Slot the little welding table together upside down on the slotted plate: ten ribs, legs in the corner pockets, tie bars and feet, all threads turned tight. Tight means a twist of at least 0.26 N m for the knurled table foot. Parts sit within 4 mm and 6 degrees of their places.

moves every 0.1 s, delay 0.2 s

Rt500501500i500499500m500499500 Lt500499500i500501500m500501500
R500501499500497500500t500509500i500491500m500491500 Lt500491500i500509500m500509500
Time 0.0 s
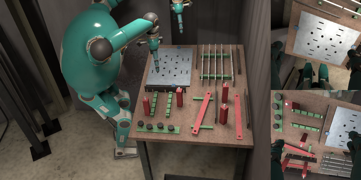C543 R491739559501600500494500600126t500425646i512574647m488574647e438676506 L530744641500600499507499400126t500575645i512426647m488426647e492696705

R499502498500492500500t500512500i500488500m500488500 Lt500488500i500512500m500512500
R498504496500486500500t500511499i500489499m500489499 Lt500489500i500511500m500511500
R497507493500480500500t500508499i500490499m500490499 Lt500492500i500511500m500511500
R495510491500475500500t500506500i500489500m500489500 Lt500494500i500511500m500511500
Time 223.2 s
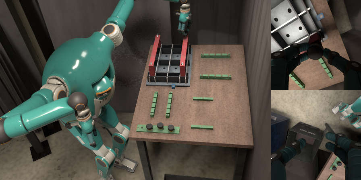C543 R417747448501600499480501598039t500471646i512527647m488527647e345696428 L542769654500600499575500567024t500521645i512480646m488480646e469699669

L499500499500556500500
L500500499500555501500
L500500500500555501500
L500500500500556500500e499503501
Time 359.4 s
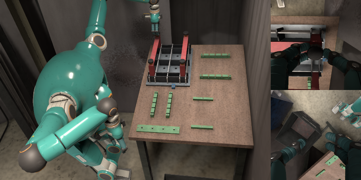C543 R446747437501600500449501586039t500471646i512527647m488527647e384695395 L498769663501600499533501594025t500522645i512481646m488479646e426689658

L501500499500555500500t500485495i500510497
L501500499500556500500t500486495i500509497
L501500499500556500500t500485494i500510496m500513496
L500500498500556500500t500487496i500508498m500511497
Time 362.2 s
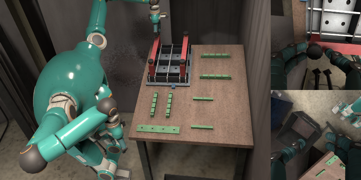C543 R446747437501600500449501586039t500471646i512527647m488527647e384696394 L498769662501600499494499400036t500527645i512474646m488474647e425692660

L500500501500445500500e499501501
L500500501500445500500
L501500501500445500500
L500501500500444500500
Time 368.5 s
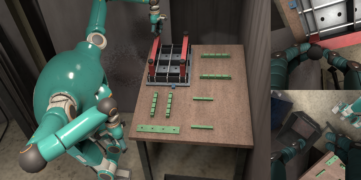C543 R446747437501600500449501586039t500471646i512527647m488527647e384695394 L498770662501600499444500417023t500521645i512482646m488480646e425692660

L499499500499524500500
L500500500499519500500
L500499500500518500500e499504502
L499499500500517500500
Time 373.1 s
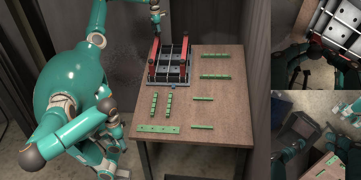C543 R446747437501600500449501586039t500471646i512527647m488527647e384694395 L498770662501600499522499403023t500520644i512480646m488479646e425692660

L500499500500519500500
L500499500500513500500
L500500500500497500500
hold
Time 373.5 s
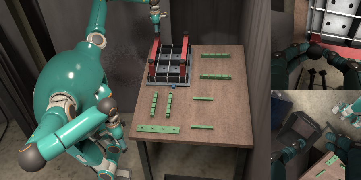C543 R446747437501600500449501586039t500471646i512527647m488527647e384694395 L498770662500600499491499400023t500520644i512480646m488479646e425692660

hold
hold
hold
Lt500477490i500520493m500519494
Lt500493498i500506499m500506499
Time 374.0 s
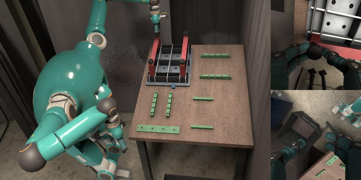C543 R446747437501600500449501586039t500471646i512527647m488527647e384694395 L498770662501600499493499400024t500520645i512479647m488479647e425692660

Lt500501500i500499500m500499500
Lt500502500i500498500m500498500
Lt500503499i500497499m500497499
Lt500504500i500496500m500496500
Lt500507500i500492500m500493500
Lt500506501i500494500m500495500
Lm500497500
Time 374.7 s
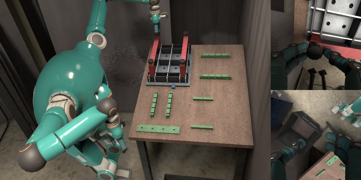C543 R446747437501600500449501586039t500471646i512527647m488527647e384694395 L498770662500600499493499400031t500524644i512476646m488475646e425692660

Li500499500
L500498500t500506500i500495500m500495500
L500492500t500509500i500492500m500491500
L500484500
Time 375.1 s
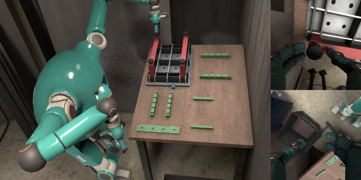C543 R446747437501600500449501586039t500471646i512527647m488527647e384694395 L498770662500600499493499400043t500530645i512470646m488471646e425692660

L500475500
L500468500
L500467500
L500470500i500499500
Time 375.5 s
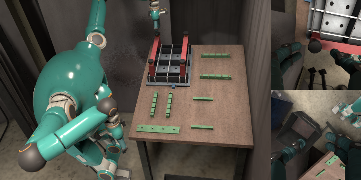C543 R446747437501600500449501586039t500471646i512527647m488527647e384694395 L498761662501600499493499400058t500538645i512463646m488462646e424691660

L501477500
L501485500
L500493500
hold
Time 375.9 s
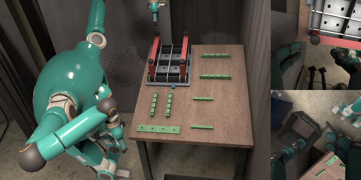C543 R446747437501600500449501586039t500471646i512527647m488527647e384694395 L498750662501600499493499400059t500539645i512462646m488462646e423690659

hold
L500500500
hold
hold
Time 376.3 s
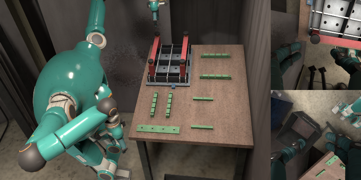C543 R446747437501600500449501586039t500471646i512527647m488527647e384694395 L498748662500600499493499400059t500539645i512462646m488462646e423690659

hold
hold
hold
hold
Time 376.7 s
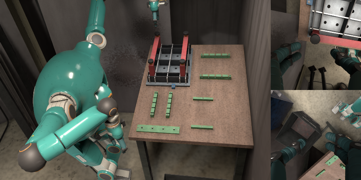C543 R446747437501600500449501586039t500471646i512527647m488527647e384694395 L498748662500600499493499400059t500539645i512462646m488462646e423690659

done
